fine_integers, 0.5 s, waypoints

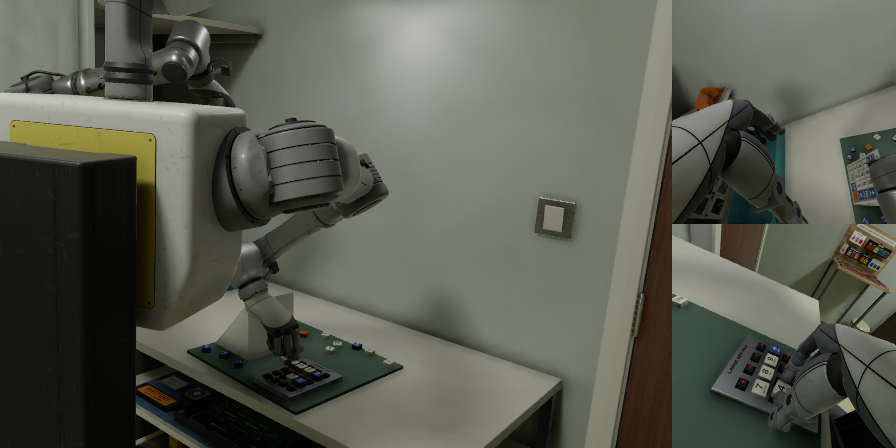R 513 -59 55, 18 -10 -98, -48 -87 0, 5, tips 17 36 122, 19 66 123, 7 48 69, -11 45 62. L 591 160 493, 0 0 -100, -100 0 0, 104, tips 9 10 133, 25 -112 135, 6 -113 135, -11 -113 131. Base. Camera -667 -537 621, 93 30 -20, 32 -94 7
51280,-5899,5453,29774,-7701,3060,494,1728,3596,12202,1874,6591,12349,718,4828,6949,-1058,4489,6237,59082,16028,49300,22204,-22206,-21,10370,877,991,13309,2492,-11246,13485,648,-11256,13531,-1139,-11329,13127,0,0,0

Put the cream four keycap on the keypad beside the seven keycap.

51348,-5834,4327,30112,-6538,3082,0,1813,4126,12039,1930,6211,12205,718,4829,6941,-1054,4465,6314,59088,16013,49294,22201,-22202,-38,10370,877,990,13309,2492,-11246,13485,648,-11255,13531,-1139,-11329,13127,1,-2,-1
